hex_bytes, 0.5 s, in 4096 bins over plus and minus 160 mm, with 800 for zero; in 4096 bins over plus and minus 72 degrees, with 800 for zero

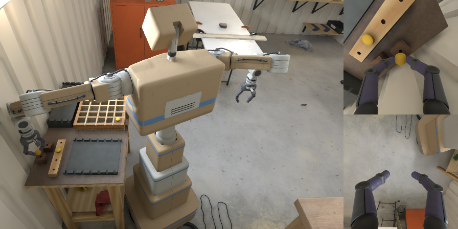R 541 945 1142, 0 100 0, -100 0 -9, 49, tips 0 -33 146, 0 33 147. L -631 1054 749, 0 100 1, -57 0 -82, 21, tips 0 19 146, 0 -19 146. Base. Camera 1137, 6 69 72, 100 -8 0

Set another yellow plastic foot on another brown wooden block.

8008008008008008009B28008008008008008008407F98E0800800800F27800800800800800800800800800
